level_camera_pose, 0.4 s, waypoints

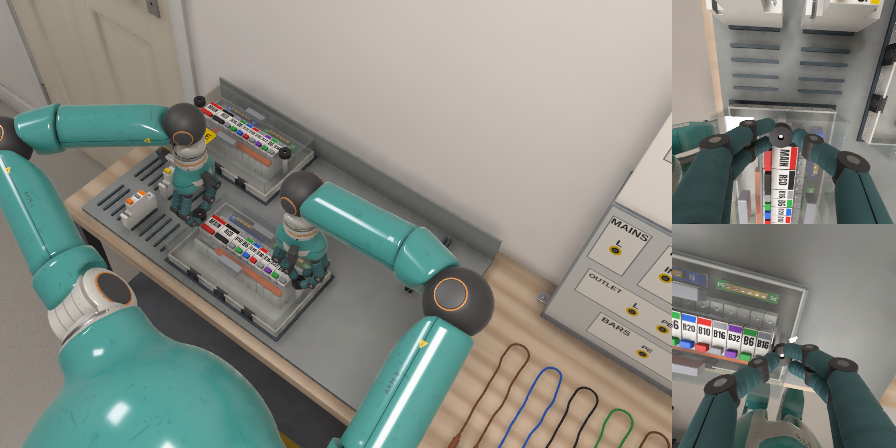R -9 1015 634, 0 100 0, 94 0 -34, 6, tips 0 -13 146, 12 7 145, -12 12 147. L -212 1028 786, 0 100 -1, 60 1 80, 19, tips 0 17 146, 12 -18 147, -12 -20 147. Base. Camera 1126, 4 80 60, 100 -6 0
R498754409500600500594500466006t500500500i500500500m500500500 L447757446500600499560501580019t500500500i500500500m500500500 B500500500

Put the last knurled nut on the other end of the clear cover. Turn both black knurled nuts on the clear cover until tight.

R498754409500600499594500534005t500502499i500502502m500498500 L447757447500600499560501580000t500474485i500521491m500523491
